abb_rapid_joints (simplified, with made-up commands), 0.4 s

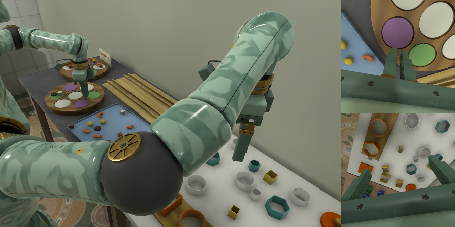R joints 155 62 -125 79 -120 134 -167, 497 -470 295, -1 0 -100, 77 64 0, 110. L joints 98 53 -85 118 124 -112 63, 465 225 74, 0 0 -100, 61 79 -1, 8. Torso joints 216. Base. Camera 117 -653 634, 56 57 -59, 74 -67 5
T_ROB_R: MoveAbsJ [155.4,61.5,-125.3,79.0,-120.0,134.4,-167.2], v10, fine, tool0;
T_ROB_R: g_MoveTo 110.0;
T_ROB_L: MoveAbsJ [97.6,53.1,-84.6,117.8,123.9,-112.4,63.5], v10, fine, tool0;
T_ROB_L: g_MoveTo 8.2;
Set_torso [216.2];
Set_base [0.0,0.0,0.0];

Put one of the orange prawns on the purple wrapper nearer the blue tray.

T_ROB_R: MoveAbsJ [155.5,61.6,-125.3,79.2,-120.1,134.5,-167.1], v10, fine, tool0;
T_ROB_L: MoveAbsJ [94.5,37.3,-85.4,112.0,119.1,-111.9,56.9], v300, fine, tool0;
T_ROB_L: g_MoveTo 35.4;
Set_base [0.0,-0.1,0.0];
